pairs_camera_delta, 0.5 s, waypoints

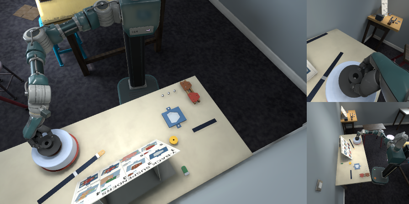R -454 174 802, 24 71 66, -74 57 -35, 20, tips 14 22 124, 14 69 125, 7 45 63, -10 43 56, -22 42 51. Base. Camera 954, 4 -50 -87

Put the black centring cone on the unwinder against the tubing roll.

position x=-1 y=+6 z=+11 grip=-16 thumb thumb_x=+3 thumb_y=+29 thumb_z=-9 index index_x=+5 index_y=-27 index_z=-9 middle middle_x=+0 middle_y=+0 middle_z=+0 ring ring_x=+0 ring_y=+0 ring_z=+0 little little_x=+0 little_y=+0 little_z=+0 | base forward=+0 left=+0 turn_left=+0.0
